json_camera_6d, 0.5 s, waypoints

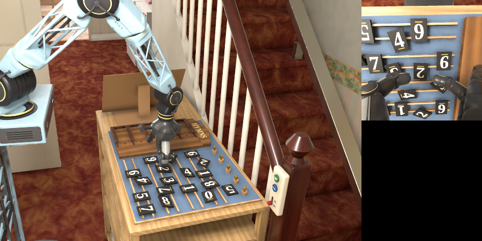R -78 147 1584, -12 88 46, -23 -47 85, 47, tips 0 -36 158, 30 122 159, 0 34 161, -30 122 159. Camera 936, 3 -89 -46
{"arm": {"position": [-0.078, 0.147, 1.584], "rotation": [-0.967, 0.001, -0.256, -0.226, -0.472, 0.852], "gripper": 0.047, "thumb": [0.000, -0.036, 0.158], "index": [0.030, 0.122, 0.159], "middle": [0.000, 0.034, 0.161], "ring": [-0.030, 0.122, 0.159]}}

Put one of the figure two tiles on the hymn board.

{"arm": {"position": [-0.075, 0.194, 1.608], "rotation": [-0.972, 0.083, -0.221, -0.233, -0.495, 0.837], "gripper": 0.047, "thumb": [0.000, -0.036, 0.157], "index": [0.030, 0.125, 0.156], "middle": [0.000, 0.034, 0.161], "ring": [-0.030, 0.125, 0.156]}}
